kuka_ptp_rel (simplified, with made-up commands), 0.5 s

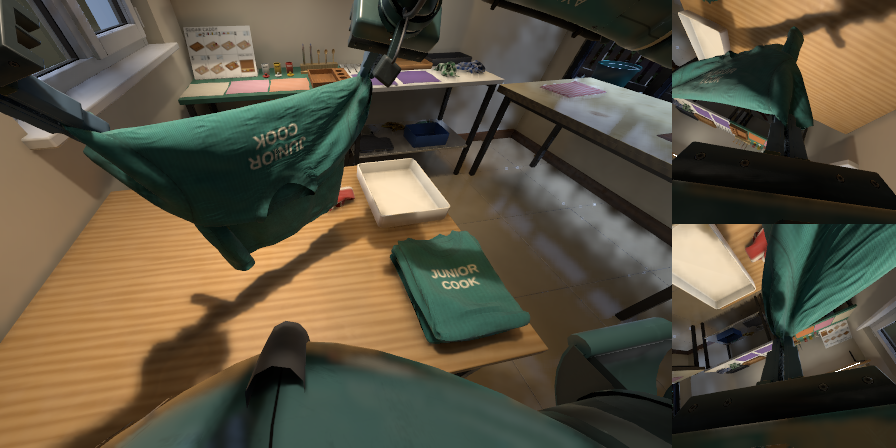R joints 116 42 -89 103 -108 76 -107, 569 -153 1194, 74 7 -67, 7 98 19, 4. L joints 130 62 -85 127 104 -86 76, 384 190 1198, 54 -20 -82, -5 96 -26, 3. Torso joints 377. Base. Head -10 46. Camera 109 -14 1306, 68 -12 -72, -17 -99 0

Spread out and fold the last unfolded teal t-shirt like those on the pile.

R: PTP_REL {A1 -0.33, A2 -1.56, A3 -1.42, A4 -3.10, A5 -1.10, A6 -0.83, A7 -7.41}
R: GRIP(0.0)
L: PTP_REL {A1 2.62, A2 -9.16, A3 2.20, A4 0.73, A5 12.99, A6 0.18, A7 16.19}
L: GRIP(6.1)
SET_torso({t1 1.5})
